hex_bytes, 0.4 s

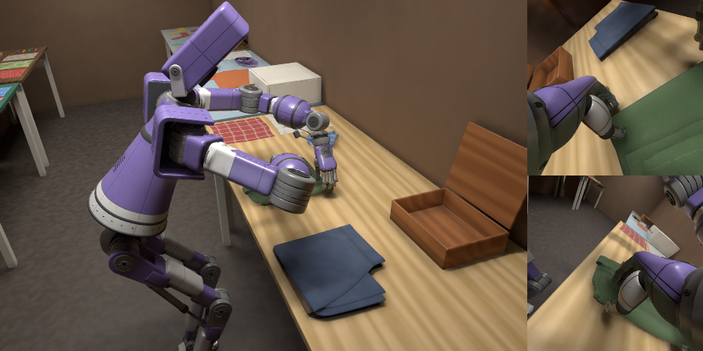R -29 772 1248, -5 99 15, -29 -16 94, 42, tips 15 18 124, 21 76 125, 4 75 125, -13 76 122. L 171 772 1311, -5 99 15, -30 -15 94, 42, tips 15 -18 124, 21 -76 125, 4 -75 125, -12 -76 121. Base. Camera 820, -3 49 87, 100 5 0

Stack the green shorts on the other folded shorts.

7C07E290B8008008008F48008008008008008008008008008008008008037F890D800800800905800800800800800800800800800800800800800800800
